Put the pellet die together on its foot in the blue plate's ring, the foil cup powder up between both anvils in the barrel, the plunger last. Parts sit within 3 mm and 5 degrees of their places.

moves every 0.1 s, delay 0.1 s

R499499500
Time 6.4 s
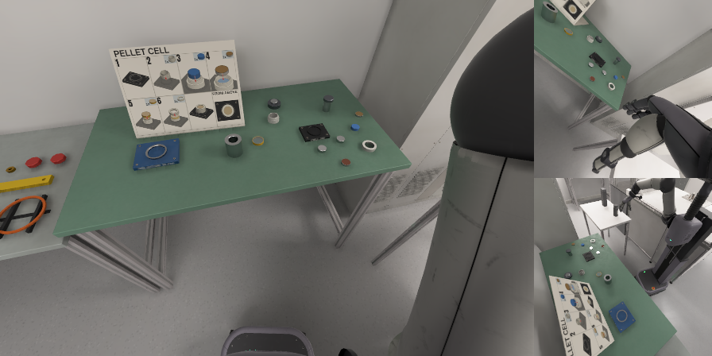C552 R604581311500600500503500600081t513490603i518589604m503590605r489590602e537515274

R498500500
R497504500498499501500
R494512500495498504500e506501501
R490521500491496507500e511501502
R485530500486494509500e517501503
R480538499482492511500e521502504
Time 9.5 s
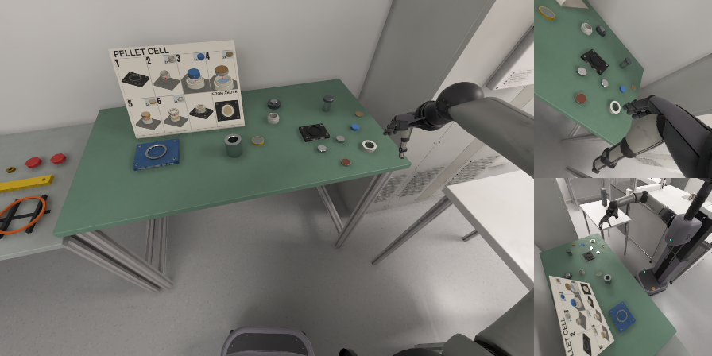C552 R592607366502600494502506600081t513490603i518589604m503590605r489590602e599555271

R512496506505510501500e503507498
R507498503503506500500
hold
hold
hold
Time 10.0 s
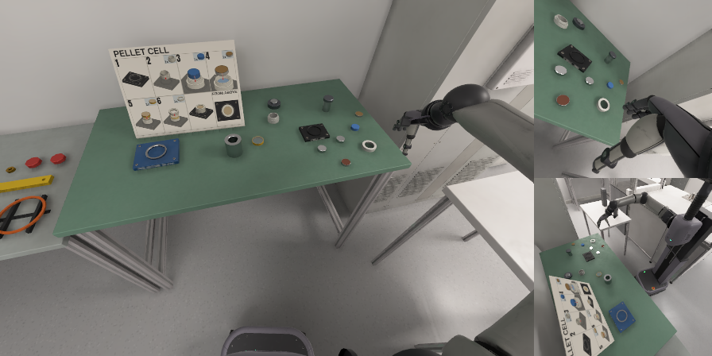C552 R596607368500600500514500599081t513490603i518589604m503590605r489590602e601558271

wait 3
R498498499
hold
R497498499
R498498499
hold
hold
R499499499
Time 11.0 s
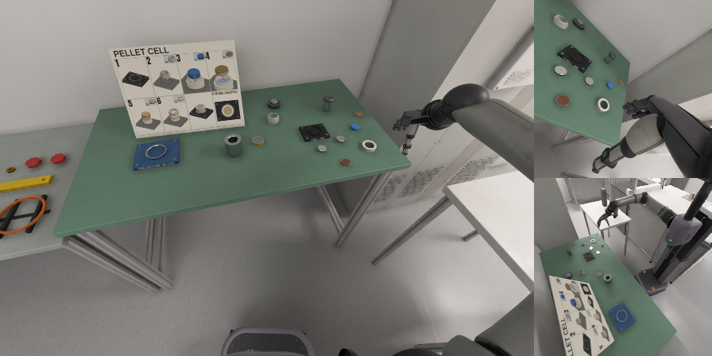C552 R596606368500600500514500599081t513490603i518589604m503590605r489590602e601558271

B504499504
B513496514
B525493527
B537490540
B547488551
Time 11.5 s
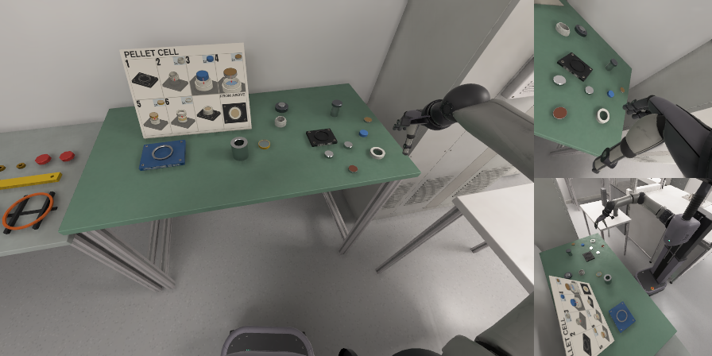C552 R596606369500600501514499599081t513490603i518589604m503590605r489590602e601558269

B555486559
B560485565
B563485568
B564485569
B562485566
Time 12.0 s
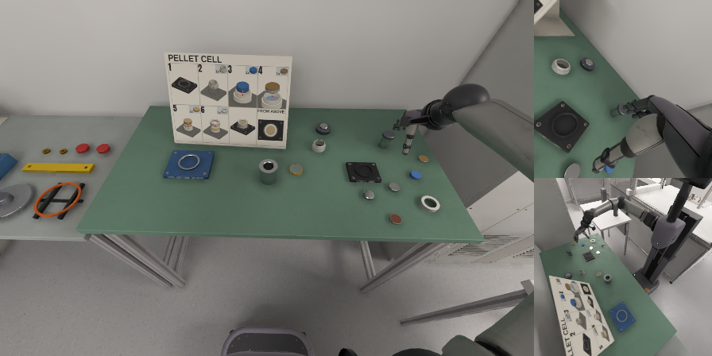C552 R596606368500600500514500599081t513490603i518589604m503590605r489590602e600558265

B557486561
B549488554
B540490545
B530492533
B518495520
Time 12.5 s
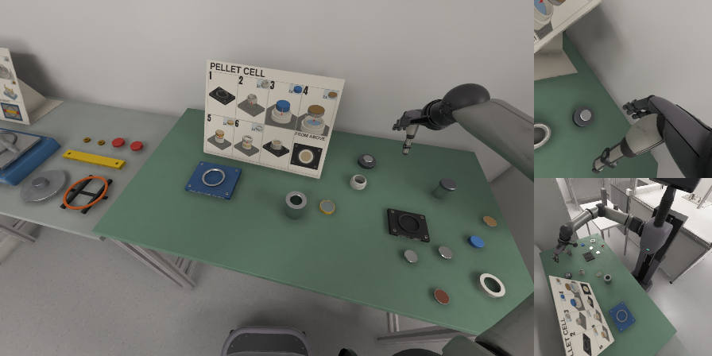C552 R596606368500600500514500599081t513490603i518589604m503590605r489590602e601558266

hold
hold
hold
hold
hold
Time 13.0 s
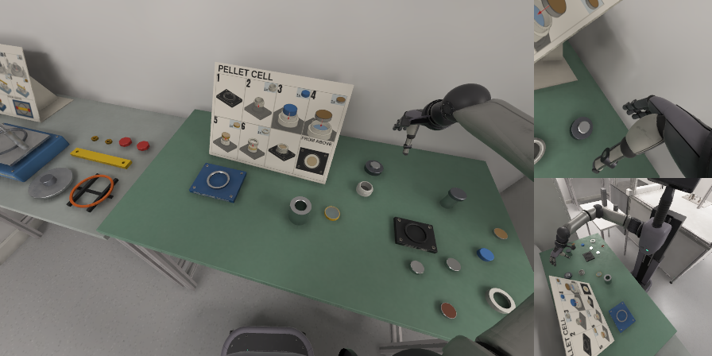C552 R596606368500600500514500599081t513490603i518589604m503590605r489590602e601558271

hold
hold
hold
hold
Rr500497501
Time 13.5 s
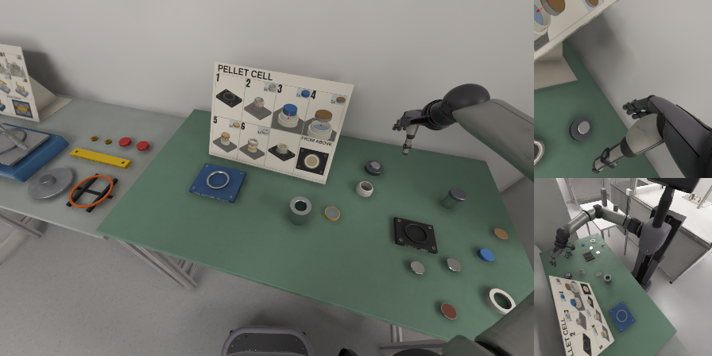C552 R596606368500600500514500599081t513490603i518589604m503590605r489590602e601558271

Ri501500500m501500500r500480500
Ri502500500r501451484
Rm502500500r502450462
Rr502469457
Rr501492474
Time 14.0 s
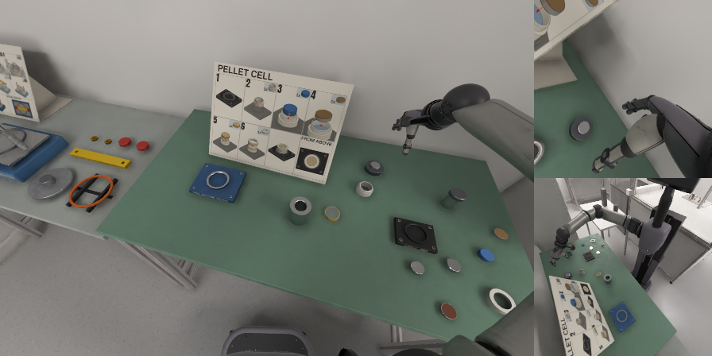C552 R596606368500600500514500599081t513490603i520589604m505590605r491536576e601558270

Rr501499490
Rr500500495
R499501501t500505501i500492501m500495500
R497508504
R495519508t500505501m500495500
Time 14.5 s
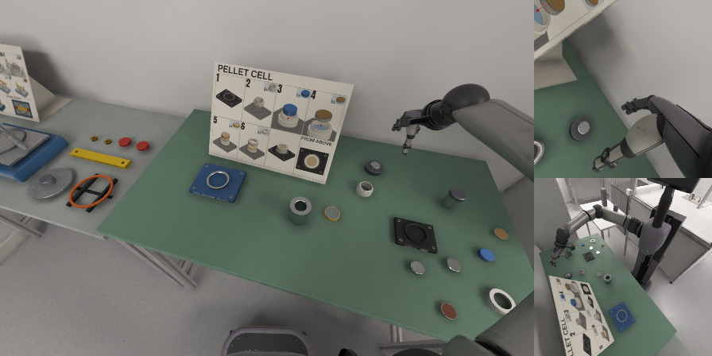C552 R596606368500600500514500599081t513492604i520584605m505587605r491533556e601558271

R493535513t500505500m500495500
R493548516t500506501i500498500m500498500r500501499
R493558515t500501500i500499500m500499500
R495559511t499500500m500498500
R497550505t500499500i500501500
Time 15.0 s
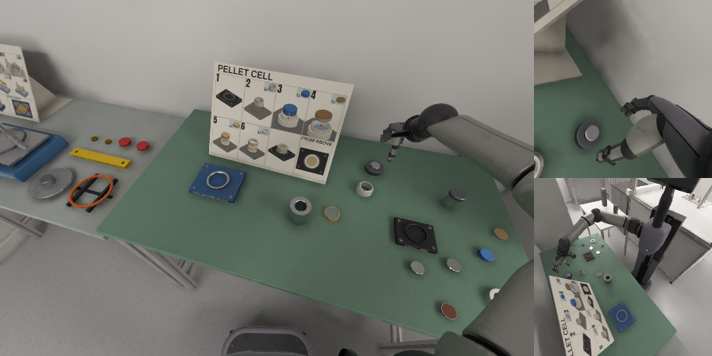C552 R594622374500600500514500599070t513498605i520580605m505582605r491534555e597561277

R498536502m500499500e496516509
R499521500
R499510499r500500501
hold
hold
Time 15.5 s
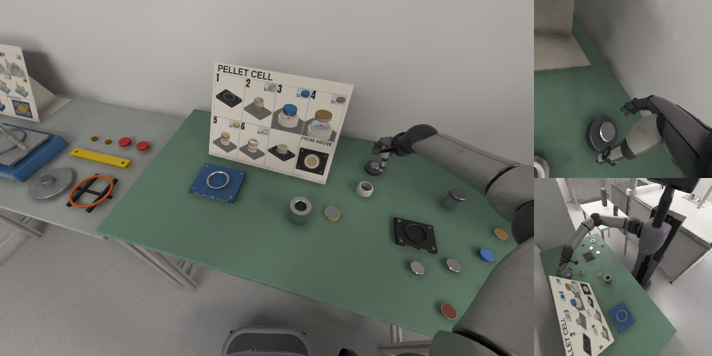C552 R594635375500600500514500599070t513498605i520581605m505581605r491534555e595567281

hold
R499503499
R499508499
R499514499
R498517499t500503500i500496500m500496500
R498517500t500504500
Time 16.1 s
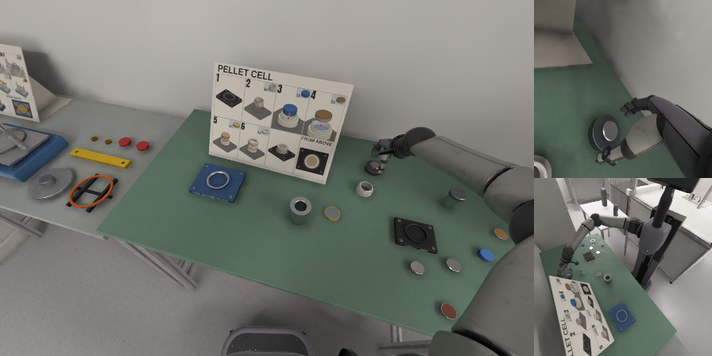C552 R594637375500600500514500599070t513498605i520581605m505581605r491534556e595568281

R498514500
R499509499t500502500i500498500m500498500r500500499
Rt500509500i500495500m500495499r500500498
R499501499t500501500i500499500m500499500r500499500
Rt500506500i500496500m500496500r500500499
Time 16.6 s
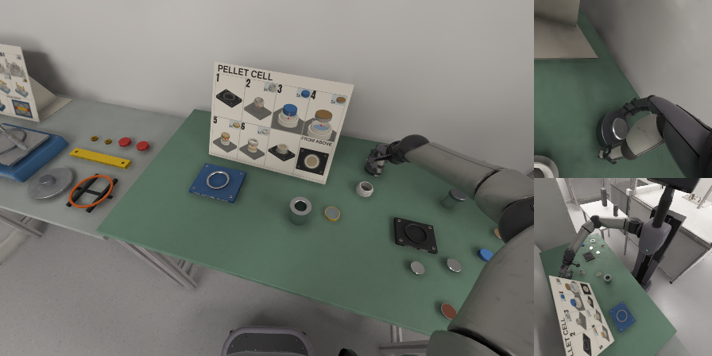C552 R593642375500600500514500599059t513504605i520575605m505575605r491534555e594570282

Rt500513500i500493500m500494500r500500498
Rt501522498i500488500m500489499
Rt501522497m500490498r500500498
Rt502523496i499488499m500489498r500500498
Rr500500498
Rr500500498
Rr500500498
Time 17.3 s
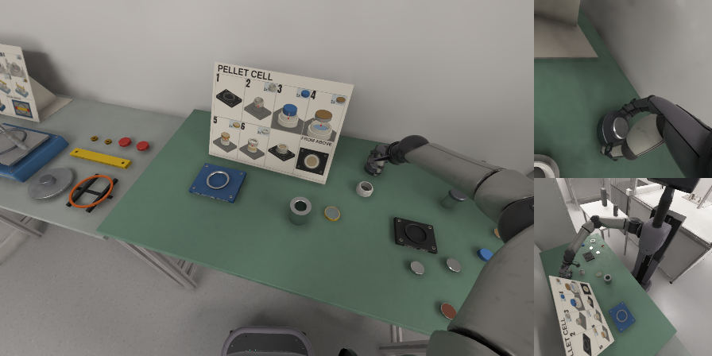C552 R593643375500600500514500599051t513507605i520571605m505571605r491534551e594570283

hold
Rr500501498
hold
R499498499
R499491499r500501499
R499481499500499500500
R497464498500497500500
R495449494500494500500
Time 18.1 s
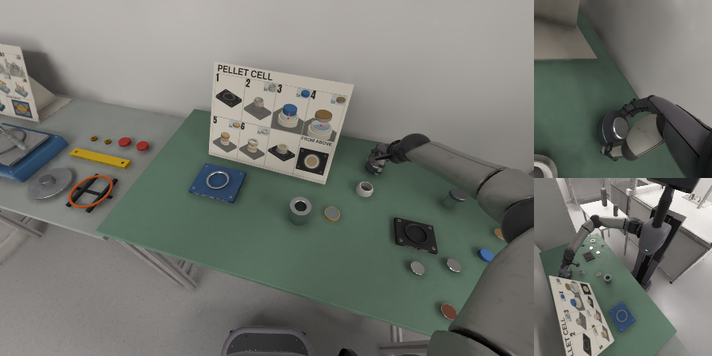C552 R593640374500600500513500599051t513507605i520571605m505571605r491536548e594569282

R489438486500492500500e514480478
R483436478500491500500e517481472
R473444467500491500500e520486465
R465457457500491500500
R458474450500491500500
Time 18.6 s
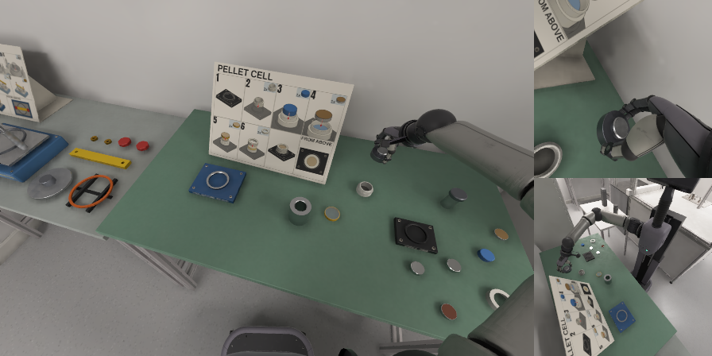C552 R588619368500600500503500600051t513507605i520571605m505571605r491536548e600562273

R453488448500491500500
R446499451500491500500
R440504457500491501500
R434506466500491501500
R431507475500491500500
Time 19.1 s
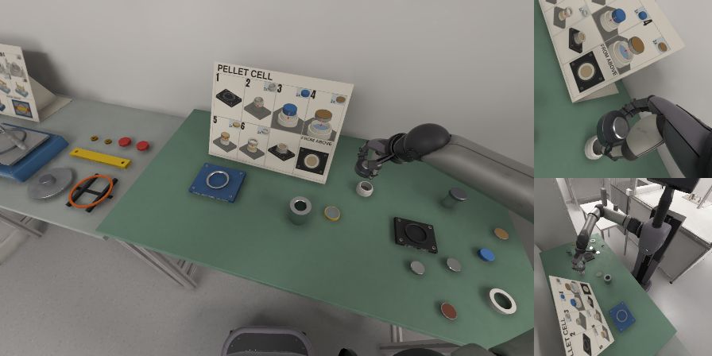C552 R568616350500600500491500600051t513507605i520571605m505571605r491536548e606561261

R428508484500491500500e486490526
R427509491499490500500
R426508498499490501500
R426508504500490501500
R427508508500491501500
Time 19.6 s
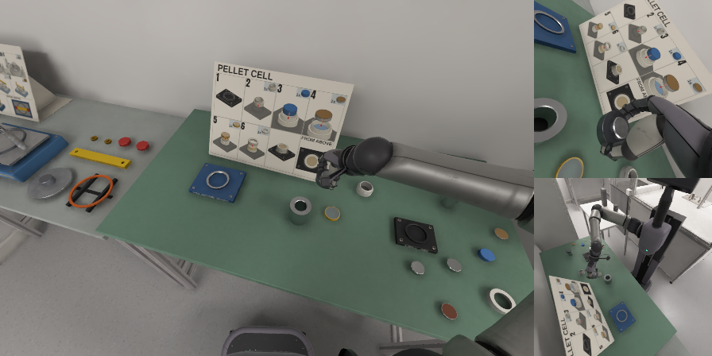C552 R541620345500600500478500598051t513507605i520571605m505571605r491536548e600557271

R427508511500491500500e457494547
R427507512500491500500
R428507513500491500500
R428507513501491501500
R428507513501491501500
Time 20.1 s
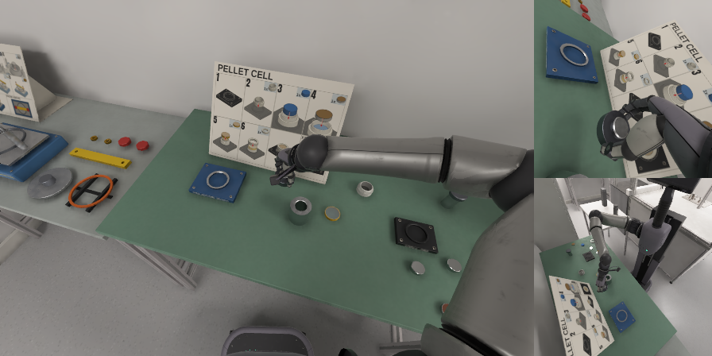C552 R515623350500600499467501595051t513507605i520571605m505571605r491536548e583554289

R427507513501491501500e444508531
R427507514501491500500e441512528
R428508514500491500500e440516524
R429509514500491500500e439517519
R433512513501491500500e440521515
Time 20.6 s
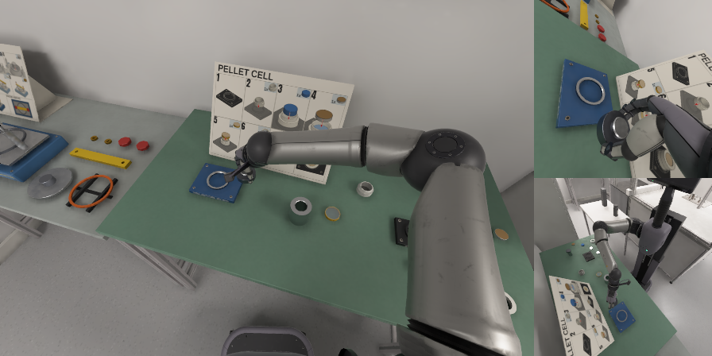C552 R485627356500600499455501589051t513507605i520571605m505571605r491536548e561557302

R438514511501492500500
R453517508501494500500
R469517505501496501500
R485513503
R495508501
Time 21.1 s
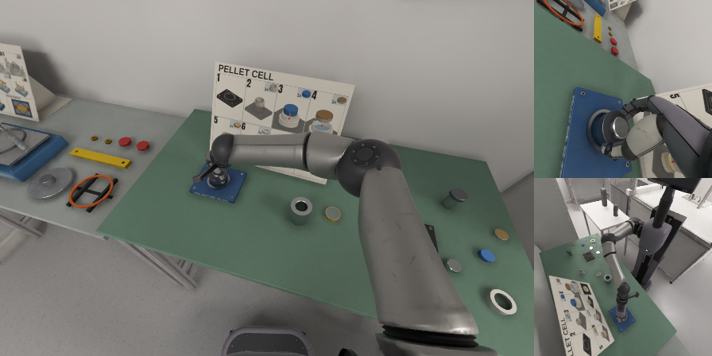C552 R465634360500600499447501585051t513507605i520571605m505571605r491536548e541565306

R499504500
R500501500
hold
hold
hold
hold
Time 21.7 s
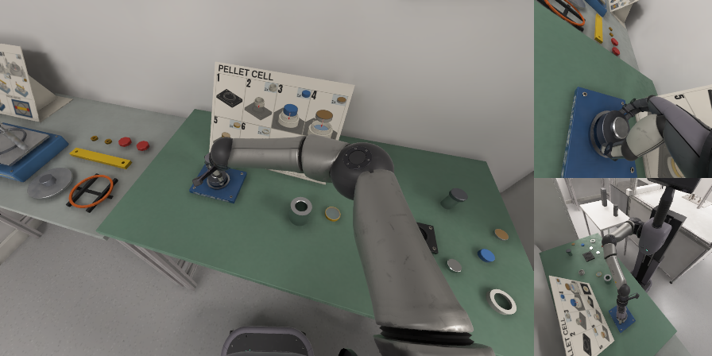C552 R464636361500600500447500585051t513507605i520571605m505571605r491536548e539567306

hold
R501498498
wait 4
R500500499
R500502499
R500504499
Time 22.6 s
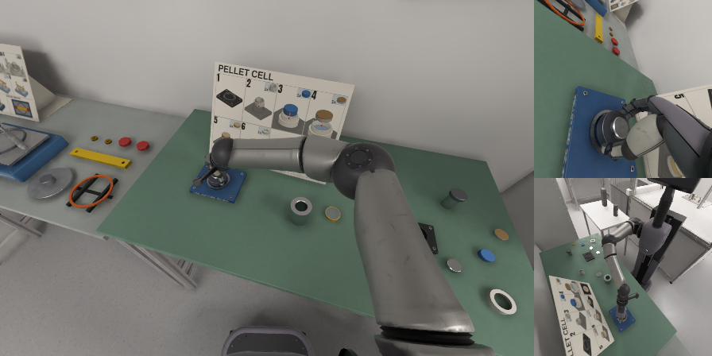C552 R464637361500600500447500585051t513507605i520571605m505571605r491536548e539567306

R500504499
R500504499501500499500
hold
R500501498
hold
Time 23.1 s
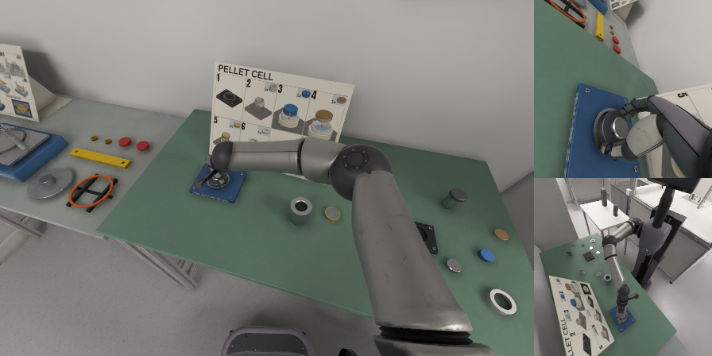C552 R464639361500600501447500585051t513507605i520571605m505571605r491536548e539568306

hold
R500499499
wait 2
R500500499t501517499i499491500m500492499
Rt500506500i500497500m500497500
R500500499500500500500t500499500i500501500m500501500
Rt500498500i500502500m500502500
Rt500497500i500503500m500503500
Rt500496500i500504500m500504500
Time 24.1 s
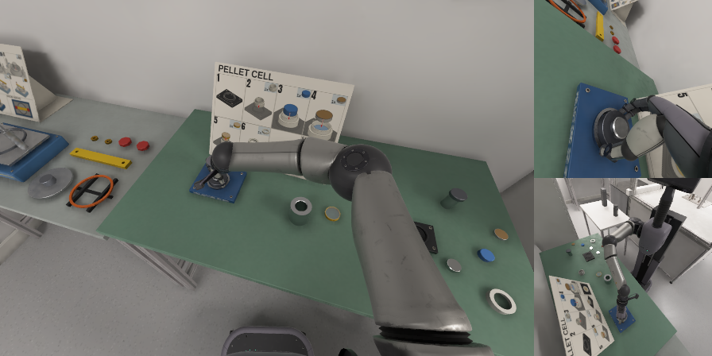C552 R464639361500600501447499585055t513505605i520573606m505573605r491536548e538568306

Rm500504500
Ri500501500m500504500
Rm500503500
Rm500503500
Rm500499500r500499502
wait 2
R500490499m500499500
R502481499t500503500i500497500m500496500r500499506
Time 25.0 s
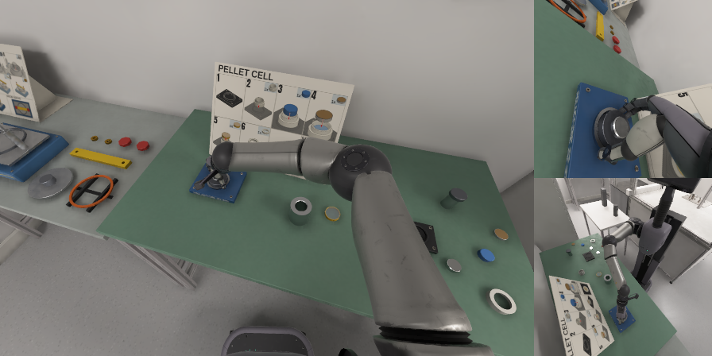C552 R464639361500600501447499585062t513501605i520576606m505577605r491535549e538569306

R516472501500499500500t500510500i500496500m500495500e520487499
R532470503500497500500i500496500m500495500
R551476505500496500500t500504500i500496500m500495500
R565484507500495500500t500503500i500496500m500495500
R572493505500494500500i500496500e562496488
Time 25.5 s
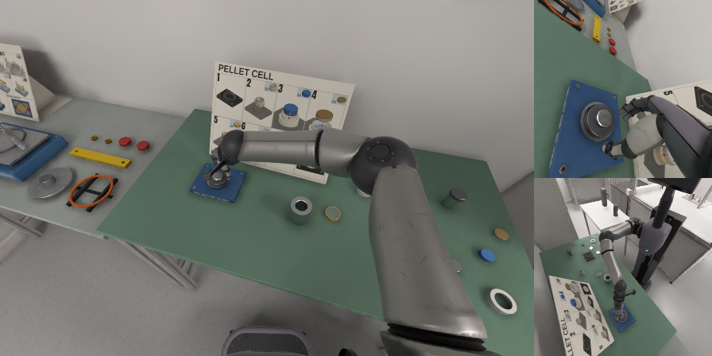C552 R472630362500600501445499583049t513510605i520571606m505571605r491534555e547563306

R575497502499494500500t500505500i500498500e563501484
R575500495499494500500t500501500i500498500e565504478
R575501487499494500500t500506499i500496499m500496499
R573501478500494500500t500498500i500499500m500500501
R571501471500494500500m500501501
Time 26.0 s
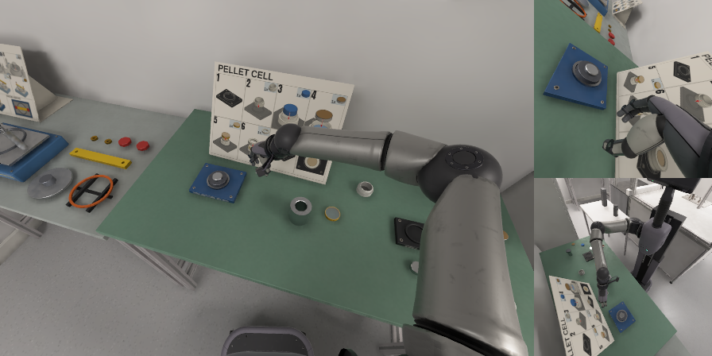C552 R501629362500600501438499579040t513514605i520566605m505566605r491534555e572563299

R568501465500495500500
R566502460500495500500t500499500e556508450
R563501456499495500500e553510444
R561502453499494499500e548514440
R559502452499494499500
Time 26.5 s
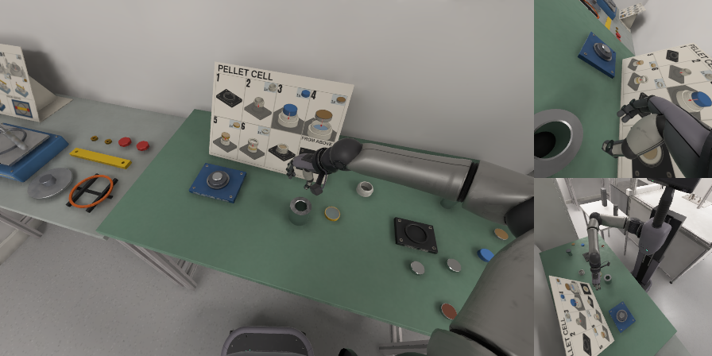C552 R526630351499600501433499574043t513512605i520567606m505567606r491534555e595564281

R558502451499494499500
R558502450499494500500
R558502450499494500500
R558501450499494500500
R558501450499494500500
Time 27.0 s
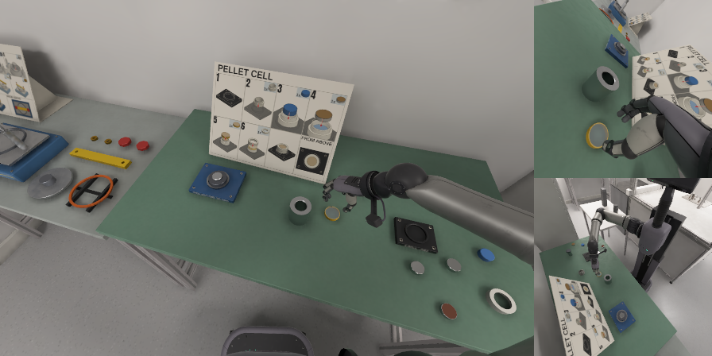C552 R552631330500600501427499568043t513512605i520567606m505567606r491534555e609571254

R559502450499494499500
R559502450499494499500
R559503450499494499500e490524437
R559504451499494500500e487519443
R557507452499495500500
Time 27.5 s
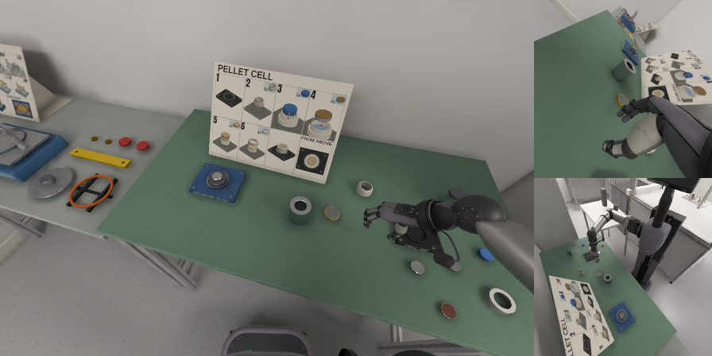C552 R575632310500600501422499562043t513512605i520567606m505567606r491534555e610582226

R553510456499495500500
R541513466
R528515477499497499500
R515513488
hold
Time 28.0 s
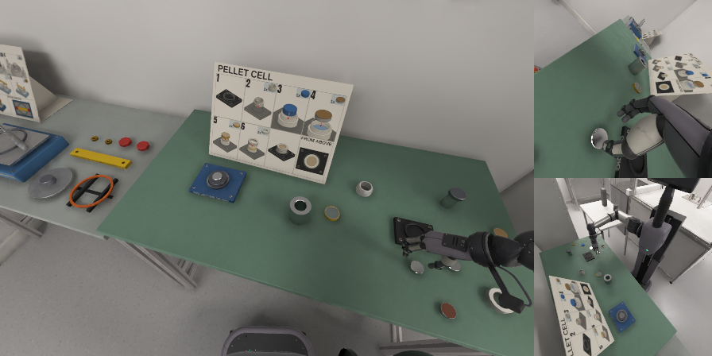C552 R594636295499600501418499558043t513512605i520567606m505567606r491534555e605587211

R502504498
hold
hold
hold
hold
hold
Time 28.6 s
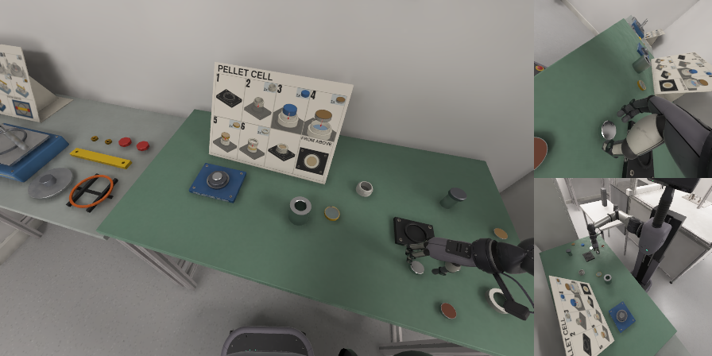C552 R596638293500600500418500557043t513512605i520567606m505567606r491534555e605588210

R499500501
R498500502
hold
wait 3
R498505501
R498510501t500504500i500496500m500496500
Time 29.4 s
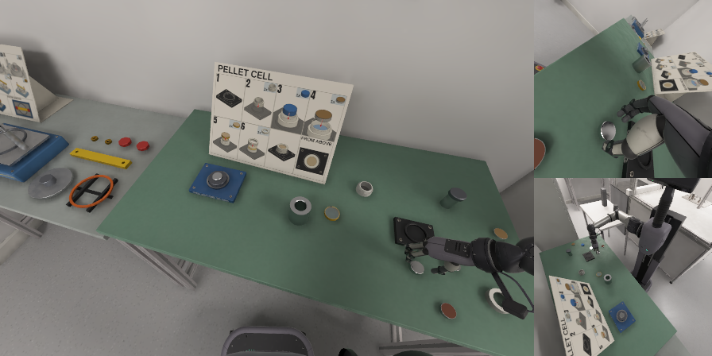C552 R596638293500600500418500557043t513512605i520567606m505567606r491534555e605588210

R498515501t500505499i500497499m500497499
R498515500t500503500i500497500m500497500
R499512500t500505499i500497499m500497499
Rt500499500i500501500m500499500
Rt500499500i500500501
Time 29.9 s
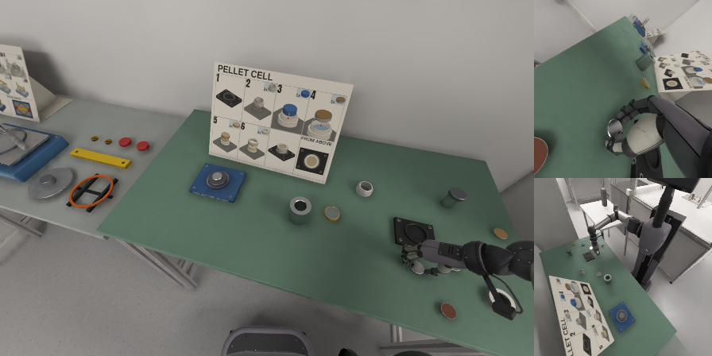C552 R595643294500600500418500557034t513516604i520563605m505563605r491534555e605588211

Rt500502500i500497500m500496500
Rt500504500i500495500
Ri500494500m500495500
Rt500504500i500496500m500495500
Rt499500500i500499500m500499500
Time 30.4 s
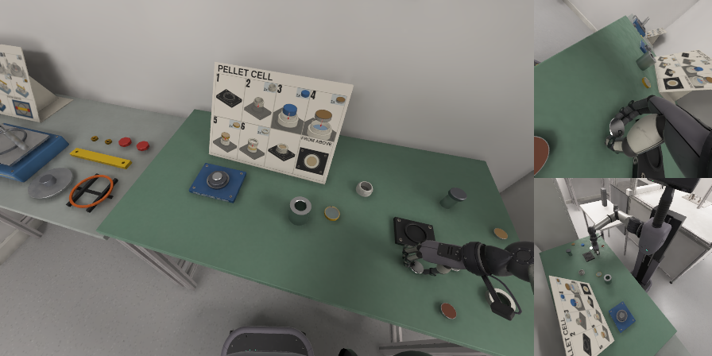C552 R596644293500600500418500557028t513518604i520559606m505558605r491534555e605588211

Rt500507499i499498499m500498499r500500499
Rt501514497i499495499m500495498r500500497
Rt502517495i499493498m500493497
Rt501516496i499492498r500500498
Rt501516496i499490498m500491497r500500498
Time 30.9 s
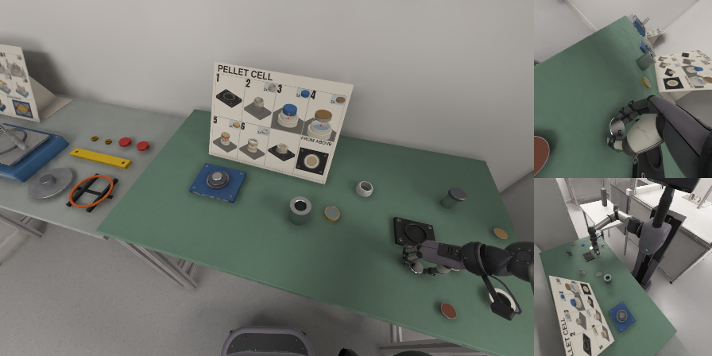C552 R596644293500600500418500557025t513521604i520558605m505558605r491534553e605588211

Rr500500498
Ri499491498r500500498
Rr500500498
hold
Rr500501498
R499498500
R498491501500501500500
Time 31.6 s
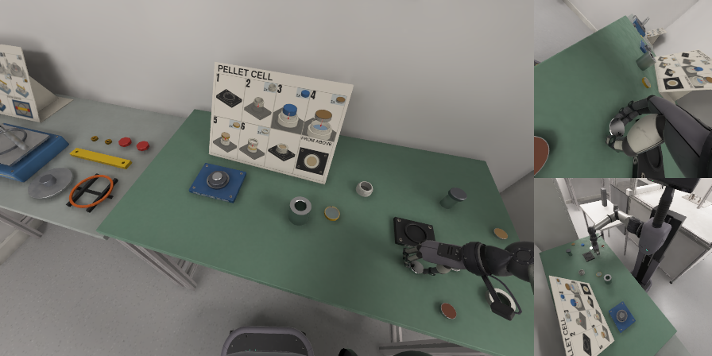C552 R596644293500600500418500557025t513520604i520558605m506557605r491534549e605588211

R495483504
R485475514500503500500r500501499
R473471527500503500500
R461474539500504500500
R453480547500505500500
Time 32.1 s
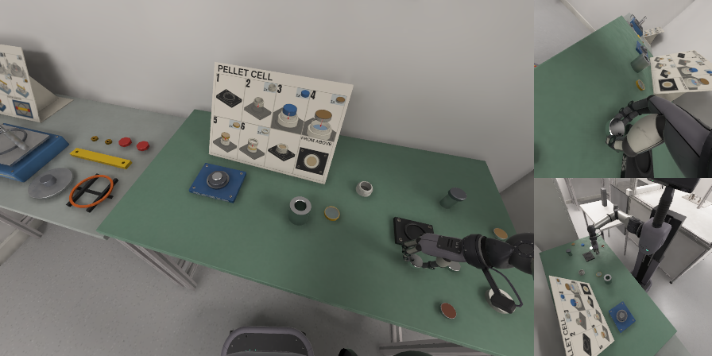C552 R592638297500600500419500559025t513520604i520557605m506557605r491536547e606587213

R449487551500506500500
R446492553500506500500
R445494554500506501500
R445496554500505501500
R444496552501505500500
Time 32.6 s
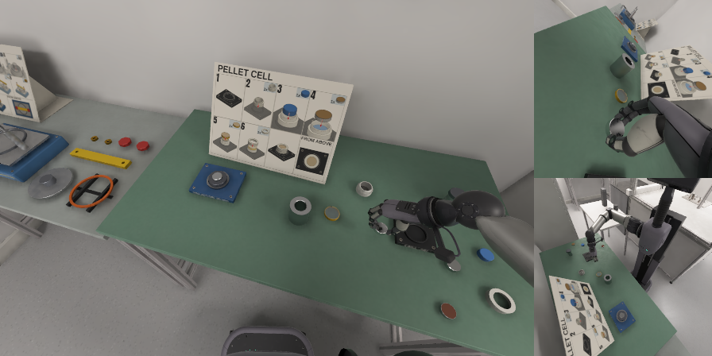C552 R573632316500600499424501565025t513520604i520557605m506557605r491536547e611579233

R442496551501505500500t502517496m499492498
R440496548501506500500
R437496545501506500500
R435496541501506500500
R433496538501505500500
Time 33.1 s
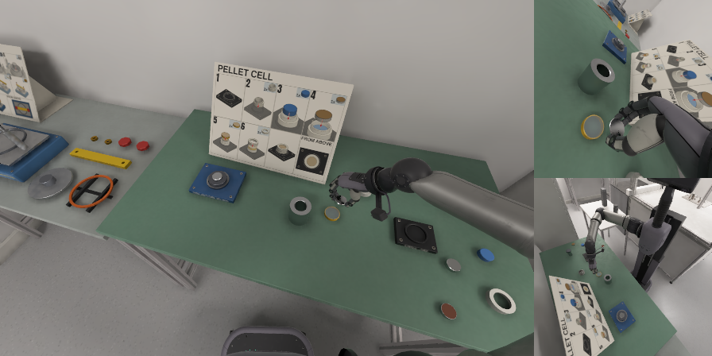C552 R551631336500600499429501570024t513520604i520558605m505557605r491536547e607569261

R431495534501505501500e460482558
R430495530501506501500e456486554
R428495526501506500500e453490550
R426496522501506500500e448491547
R425495518501506500500
